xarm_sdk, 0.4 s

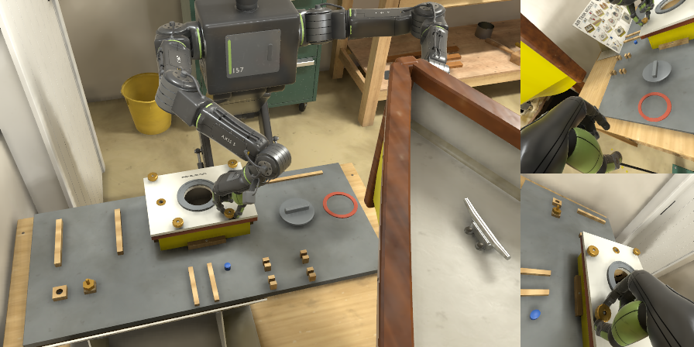R 538 -166 131, 0 -1 -100, -57 -82 0, 11, tips 16 28 124, 15 63 125, 7 45 63, -10 43 56, -22 42 51. L 497 296 191, 1 0 -100, -68 73 -1, 22, tips 15 -21 124, 15 -73 125, 7 -43 74, -10 -40 66, -21 -39 60. Base. Camera 1373 -309 1095, -69 18 -70, 25 97 1
right.set_servo_cartesian([537.7, -166.3, 131.0, 179.8, -0.2, -34.6])
right.set_gripper_position(94)
right.move_thumb(16.3, 28.4, 124.1)
right.move_index(15.2, 63.3, 125.2)
right.move_middle(6.7, 44.6, 62.6)
right.move_ring(-10.4, 43.1, 55.6)
right.move_little(-22.1, 42.2, 51.0)
left.set_servo_cartesian([497.5, 296.4, 190.7, -179.6, 0.2, -136.8])
left.set_gripper_position(197)
left.move_thumb(15.3, -20.9, 124.3)
left.move_index(14.9, -73.1, 125.4)
left.move_middle(6.7, -43.1, 74.3)
left.move_ring(-9.7, -40.1, 66.1)
left.move_little(-21.0, -39.4, 59.8)
base.move(0.0, 0.0, 0.0)

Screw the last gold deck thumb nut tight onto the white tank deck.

right.set_servo_cartesian([538.9, -169.1, 131.3, 180.0, 0.0, 9.0])
right.set_gripper_position(160)
right.move_thumb(14.8, 23.2, 124.1)
right.move_index(15.2, 67.4, 125.2)
right.move_middle(6.7, 44.7, 62.7)
right.move_ring(-10.6, 43.4, 55.3)
right.move_little(-21.4, 41.3, 50.7)
left.set_servo_cartesian([497.2, 296.2, 190.7, -179.6, 0.3, -136.8])
left.set_gripper_position(194)
left.move_thumb(15.0, -20.2, 124.3)
left.move_index(14.9, -72.8, 125.4)
left.move_middle(6.6, -43.1, 74.5)
left.move_ring(-9.7, -40.6, 65.5)
left.move_little(-20.8, -39.4, 59.9)
base.move(0.1, 0.0, 0.0)
